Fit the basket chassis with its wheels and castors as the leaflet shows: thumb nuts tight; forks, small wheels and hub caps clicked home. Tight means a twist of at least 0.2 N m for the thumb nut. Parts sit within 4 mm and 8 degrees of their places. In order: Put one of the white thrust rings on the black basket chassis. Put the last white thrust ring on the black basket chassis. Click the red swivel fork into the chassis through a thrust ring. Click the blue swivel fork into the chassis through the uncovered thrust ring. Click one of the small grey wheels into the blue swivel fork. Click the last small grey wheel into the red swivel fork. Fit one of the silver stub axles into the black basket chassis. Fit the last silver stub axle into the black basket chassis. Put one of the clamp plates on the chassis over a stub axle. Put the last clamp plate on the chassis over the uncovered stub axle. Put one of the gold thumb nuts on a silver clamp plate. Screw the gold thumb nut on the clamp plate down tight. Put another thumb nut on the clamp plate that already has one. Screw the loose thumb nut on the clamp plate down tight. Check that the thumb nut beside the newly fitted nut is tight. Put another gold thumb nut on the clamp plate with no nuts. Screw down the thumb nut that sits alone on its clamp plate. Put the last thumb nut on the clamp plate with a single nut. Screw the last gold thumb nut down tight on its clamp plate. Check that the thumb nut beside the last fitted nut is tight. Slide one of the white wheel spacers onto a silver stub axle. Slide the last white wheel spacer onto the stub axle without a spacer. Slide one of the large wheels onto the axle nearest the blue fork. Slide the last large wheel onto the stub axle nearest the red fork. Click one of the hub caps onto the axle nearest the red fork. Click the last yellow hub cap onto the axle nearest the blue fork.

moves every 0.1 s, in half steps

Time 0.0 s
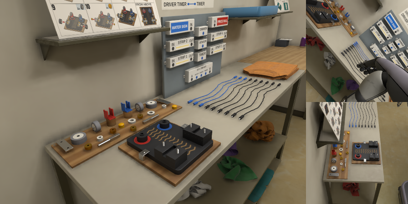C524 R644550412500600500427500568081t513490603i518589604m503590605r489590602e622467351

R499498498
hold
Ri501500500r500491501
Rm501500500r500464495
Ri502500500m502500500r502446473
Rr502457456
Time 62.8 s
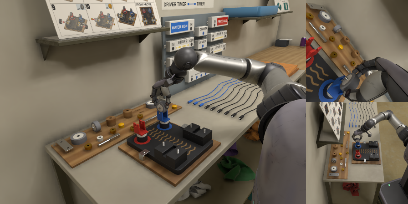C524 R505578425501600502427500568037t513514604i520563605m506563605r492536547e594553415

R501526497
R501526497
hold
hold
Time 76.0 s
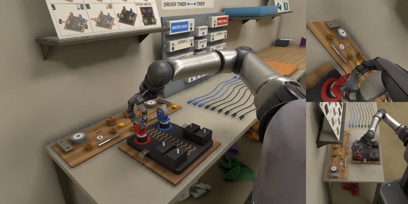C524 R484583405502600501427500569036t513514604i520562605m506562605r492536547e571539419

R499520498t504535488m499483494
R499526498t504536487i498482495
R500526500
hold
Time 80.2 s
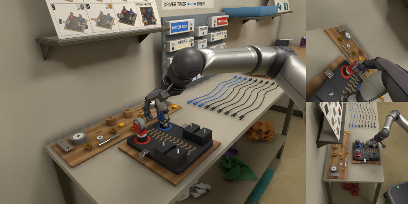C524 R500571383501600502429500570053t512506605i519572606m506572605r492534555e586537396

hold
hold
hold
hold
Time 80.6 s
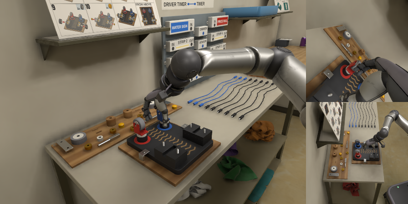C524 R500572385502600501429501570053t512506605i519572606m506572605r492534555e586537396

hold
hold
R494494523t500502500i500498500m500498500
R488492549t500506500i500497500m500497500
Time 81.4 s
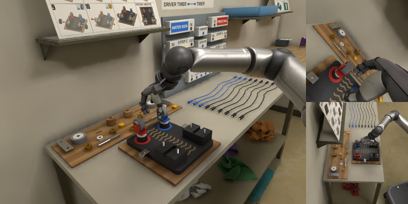C524 R497573397502600501429501570045t513511605i519568606m506567605r492534555e586538396

R475532619t500504500i500495500m500496500
R475532619t500504500i500495500m500495500
R475532619t500505500i500495500m500496500
R475534619t500505500i500494500m500495500
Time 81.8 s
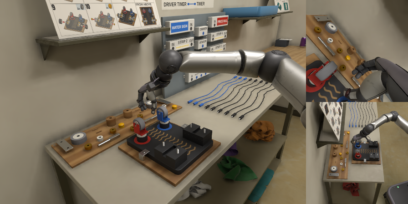C524 R492578418501600500428501570032t513516605i519561606m506561605r492534555e584539396

R475534616501500502500t500505500m500496500e457512500
R476536611t500505499i500497499m500498499
R480544588t501515496i500492498m499493498r500500499
R485554563501498502500t500505499i500497500m500498500r500499500
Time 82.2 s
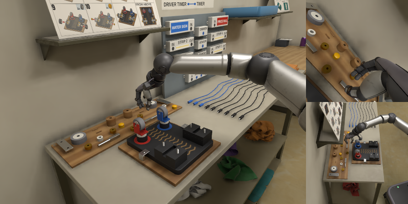C524 R488583434501600500428501570023t513522604i519556605m506557605r492534555e576541396

R491564537t501511497i500494499m500494499r500500498
R497566517t499494502i500504501m500502501r500500501
R499550506
hold
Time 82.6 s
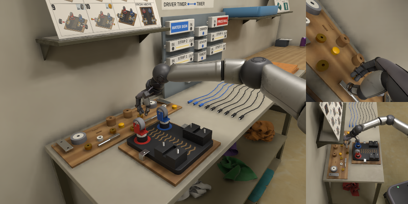C524 R487594440500600500428500569016t513526604i520555605m505554605r492534555e573544396

R501510497
hold
R501500497
hold
R501500497
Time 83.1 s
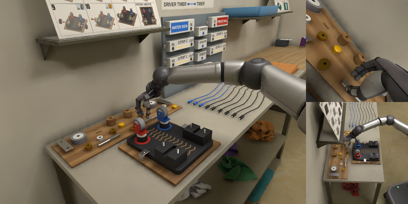C524 R487596440500600500428500569021t512523605i519556605m505556605r492534556e573544396

R501512497
R501526497500502500500
R501536497
R501538497
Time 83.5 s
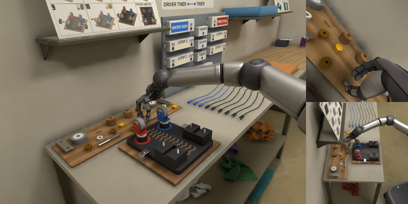C524 R487598440500600500428500569021t512523605i519556605m505556605r492534556e573545396

R501526497
R501514497
hold
Rt500505500i500496500m500496500
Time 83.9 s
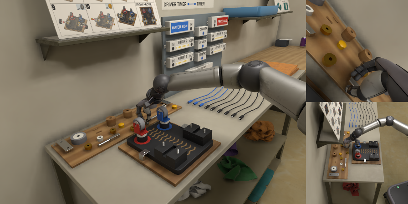C524 R487603440500600500428500570021t512523605i519556605m505556605r492534556e573546396

Rt500506500i500495500m500495500
Rt500506500i500495500
Rt500505500i500495500m500495500
Rt500505500i500495500m500495500
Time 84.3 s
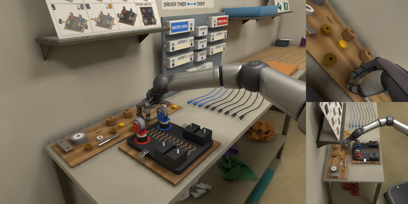C524 R487603440500600500428500570011t512528605i520551606m505551605r492534556e573546396

Rt500502500i500499500m500499500
Rt501510496i500496498m500497498r500500499
Rt502518493i499493497m500493496r500500497
Rt503522490i498490496m499490495
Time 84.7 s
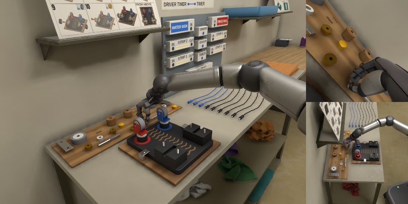C524 R487603440500600500428500570008t513530605i520550605m505550605r492534554e573546396

Rm499490495
Ri498489496m499489495r500500498
Rt502520492r500500498
Rr500500498
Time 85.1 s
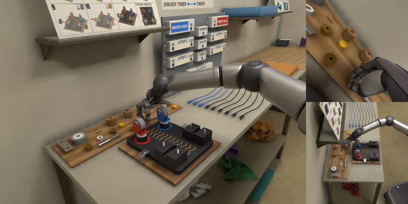C524 R487603440500600500428500570007t513531604i520550605m505550605r492534552e573546396

hold
Rm500490495r500500498
R501492497
R503460498
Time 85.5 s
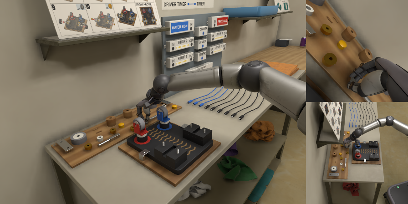C524 R487602440500600500428500570007t512530604i520550605m505550605r492534549e573546396

R513424498499500503500r500501498e521484503
R548400499495500506500e561486504
R585394498492500510500
R617406483489500512500
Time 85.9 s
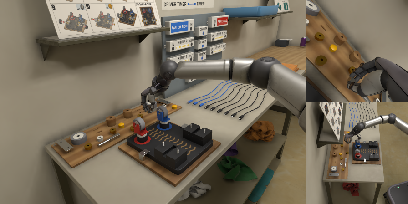C524 R494589440497600497428500570007t512530604i520550605m505550605r492535548e580544397

R631422462487500513500r500501499
R629444429485500513500
R619460397486500512500
R607476369488500511500
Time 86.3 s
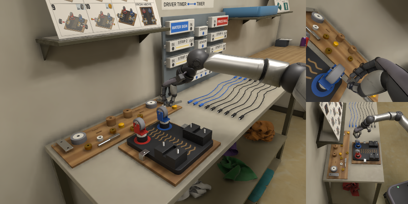C524 R511580432490599491428499570007t512530604i520550605m505550605r492536547e603548395

R599486350490500510500
R593496342490500510500
R586504345488500508500e599564435
R563524380492500506500
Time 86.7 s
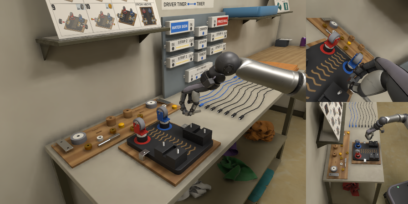C524 R526579409484598486429499570007t512530604i520550605m505550605r492536547e621560386

R540540420
R520538458
hold
hold
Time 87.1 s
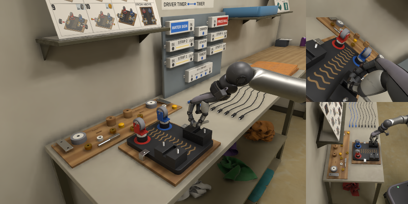C524 R532584399483597484429499570007t512530604i520550605m505550605r492536547e628564381

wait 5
R497500499
hold
hold
hold
R498506501
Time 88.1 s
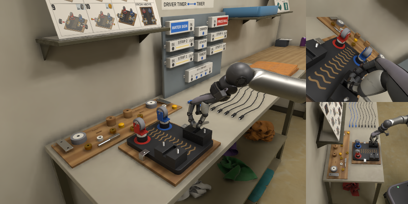C524 R532585399483597484429500570007t512530604i520550605m505550605r492536547e628564381

R499512503499502498500
R499516503
R500514500
R499514498
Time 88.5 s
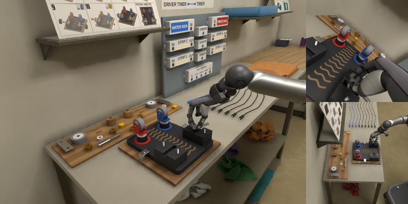C524 R532587400484597483429501571007t512530604i520550605m505550605r492536547e628564381

R499512498
hold
R499508498500500500500t502516494i499492497m499492496
Rt501506498i500497499m500497499
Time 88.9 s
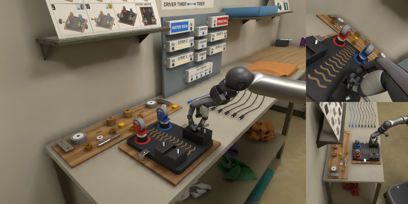C524 R532588400483597484429500571007t512530604i520549605m506549605r492536547e628564380

Rt500499500i500501500m500501500
Rt500498500i500503500m500503500
Rt500498500i500504500m500504500
Rt500497499i500505500m500506500
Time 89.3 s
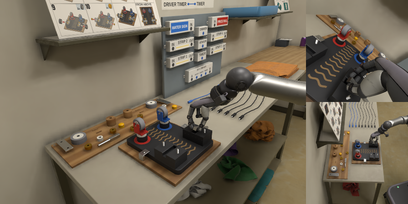C524 R532588400483597484429499571012t512526605i520552605m506550604r492536547e629564380

Ri500503500m500506501
Rm500507502
Rm500508502
Rm500509502
Rm500510503
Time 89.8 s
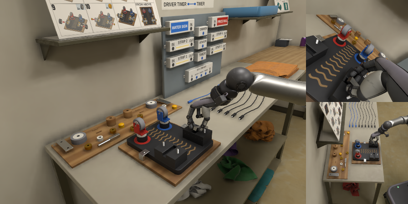C524 R532588399483597484429499571016t512524604i520555605m506551603r492536547e629564380

Rm500510503
Rm500511503
Rm500511503
Rm500512503
R495502503m500513503
R495484503m500513504
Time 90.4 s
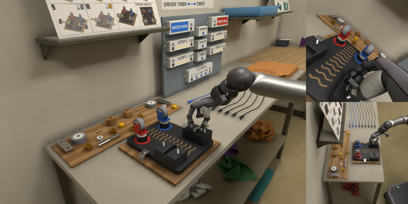C524 R532588399483597484429499571018t512524604i520555605m506555604r492536547e629564380

R495468503
R497466502
hold
Rm500496499r500499502
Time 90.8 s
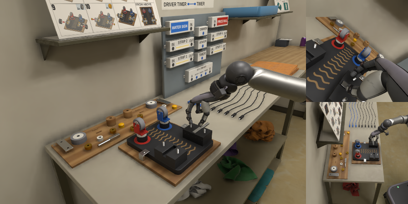C524 R532584400484597483429500571023t512524604i520555605m506564608r492536547e627564381

Rm500491498r500498505
Rt500500501m500491498r500498507
Rr500499505
R491496501r500500504
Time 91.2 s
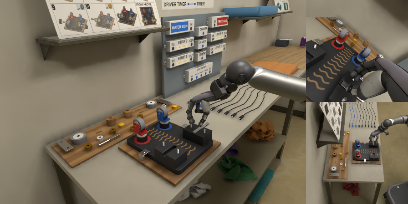C524 R532583400484597483429500571018t512524605i520555605m506555606r492534553e627563381

R462480511502500499500
R423466526502500496500t500499500
R382458539505500494500
R351462548507500493500
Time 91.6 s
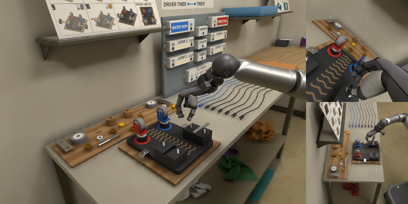C524 R523580403485598484429501571019t512524605i520555605m506555606r492534555e619558388

R334468550509500492500
R326476551510498490500i500501500m500501500
R325488544512500492500
R326502536512500492500
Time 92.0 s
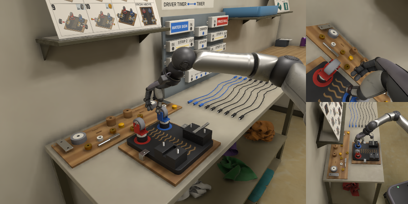C524 R494576412491599489429502570020t512523605i520555605m506556606r492534555e593543396

R330524521513500491500e325460491
R334544509515498490500t500499500e324480477
R340566493515498490500e327500463
R352582482515500490500e338514451
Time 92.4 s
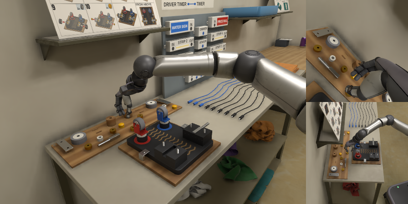C524 R469582414497600495428501570021t512523605i520556605m506556606r492534555e566538394

R388590482512500492500e375528455
R429584485e418534469
R468560493
R491534497
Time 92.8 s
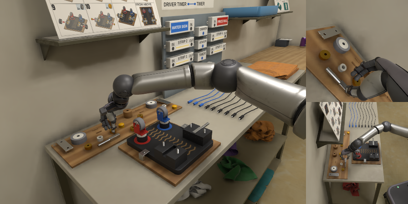C524 R457594412500600499428501570021t512522605i520556605m506556606r492534555e550542388

R498514497
hold
hold
hold
hold
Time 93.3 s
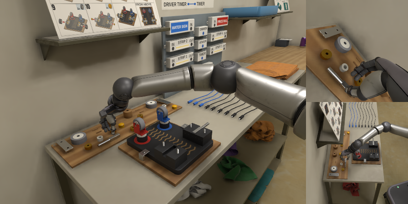C524 R457596412500600499428500570021t512522605i520556605m506556606r492534555e549543387

hold
hold
R503496498
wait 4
R502512499
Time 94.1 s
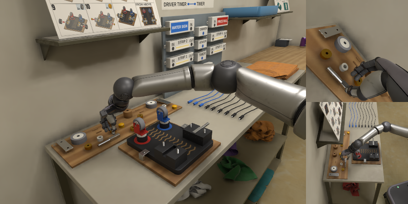C524 R457595412500600499428500570021t512522605i520556605m506556606r492534555e549543388

R503526498502500499500
R504538499
R502540499
R502528499
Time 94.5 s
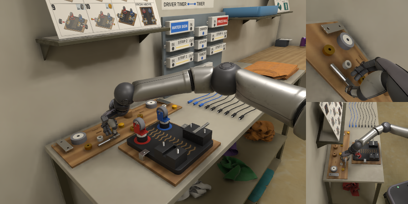C524 R458600412500600500428500570021t512522605i520556605m506556606r492534555e549544388

hold
hold
Rt501505500i500496500m500495500
Rt501506500i500495500m500494500
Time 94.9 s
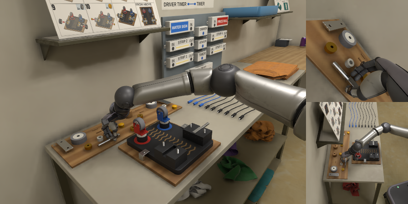C524 R458602412500600500428500570019t512523605i520555605m506555606r492534555e549545388

R501498497t500506500i500495500m500494500
Rt500506500i500495500m500494500
Rt500501500i500495500m500494500
Rm500499499
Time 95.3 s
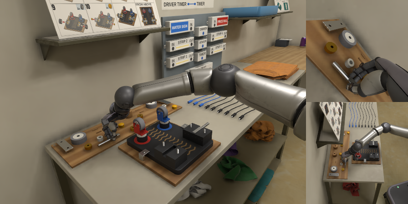C524 R458602412500600500428500570010t512527605i520549606m506549607r492534555e549545388

Rt501510497i499497499m499495497
Rt502520493i498495497m499493496r500500498
Rt503525490i498492496m499490495
Ri498491496r500500497
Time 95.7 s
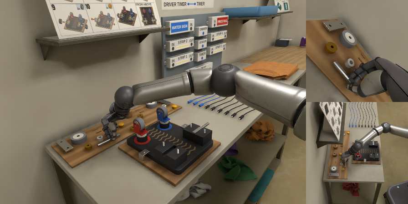C524 R458602412500600500428500570008t513529605i520549605m505548606r492534554e549545388

Rt502522491i498490496m499489495
Rr500500498
Rr500500498
hold
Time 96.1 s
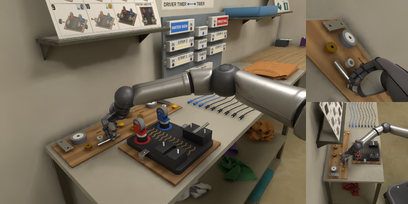C524 R458602412500600500428500570007t513530605i519549605m504548606r492534551e549545388

Rr500500498
R502494496
R508470483502498499500t501522491r500500498
R516444463503498498500
R532434423505498494500e531460510
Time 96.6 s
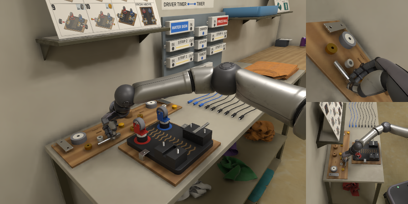C524 R458600410501600501428500569007t512530605i519549605m504548606r492534549e550543388

R549436387509496489500r500501499e538456510
R565446368511496488500e541460511
R579450367513496487500e539458507
R598452380513496487500e548464511
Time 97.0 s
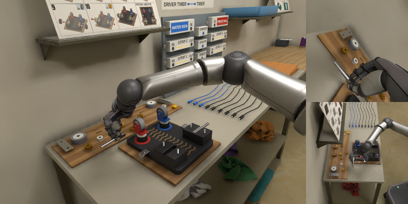C524 R467591393506600506427500568007t512530605i519549605m504548606r492535548e556537390

R612454395514496485500r499501499e557466512
R630454414512496485500e572474516
R644456431512496485500e582482517
R649460445512496485500e589490517
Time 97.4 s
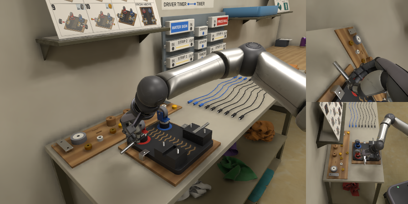C524 R486584379512598513425501566007t512530605i519549605m504548606r491536547e566532392

R643470454513496487500e585498515
R607498466
R567522478
R531530489501500494500
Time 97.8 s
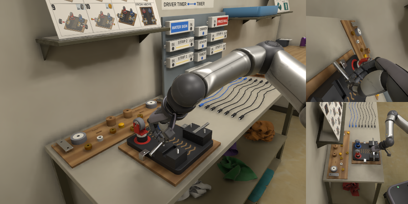C524 R505582374517597519424501565007t512530605i519549605m504548606r491536547e577533394

R513520494t501521491m500489494
hold
hold
hold
